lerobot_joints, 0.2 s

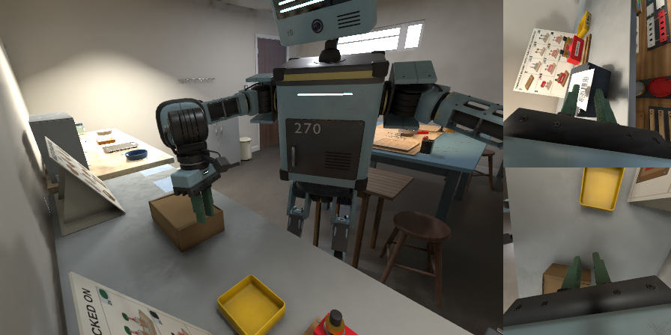R joints 93 34 -78 81 85 -92 -43, 548 -197 164, 1 9 -100, 100 -1 1, 22. L joints 76 58 -93 51 -6 64 -9, 556 409 80, 42 -84 -35, -35 21 -91, 29. Torso joints 500. Base. Camera 923 97 455, -85 -39 -36, -40 92 -4
{"right_j1.pos": 93.3, "right_j2.pos": 33.9, "right_j3.pos": -77.9, "right_j4.pos": 80.6, "right_j5.pos": 84.8, "right_j6.pos": -91.8, "right_j7.pos": -43.4, "right_grip.pos": 20, "left_j1.pos": 76.3, "left_j2.pos": 57.9, "left_j3.pos": -92.7, "left_j4.pos": 51.2, "left_j5.pos": -5.9, "left_j6.pos": 64.5, "left_j7.pos": -9.1, "left_grip.pos": 26, "t1.pos": 499.7, "forward.pos": 0.0, "left.pos": 0.0, "turn_left.pos": 0.0}

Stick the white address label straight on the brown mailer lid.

{"right_j1.pos": 93.3, "right_j2.pos": 33.9, "right_j3.pos": -77.9, "right_j4.pos": 80.6, "right_j5.pos": 84.8, "right_j6.pos": -91.8, "right_j7.pos": -43.5, "right_grip.pos": 20, "left_j1.pos": 76.3, "left_j2.pos": 57.3, "left_j3.pos": -92.6, "left_j4.pos": 50.5, "left_j5.pos": -5.9, "left_j6.pos": 64.6, "left_j7.pos": -9.1, "left_grip.pos": 3, "t1.pos": 499.7, "forward.pos": -0.1, "left.pos": -0.1, "turn_left.pos": 0.0}
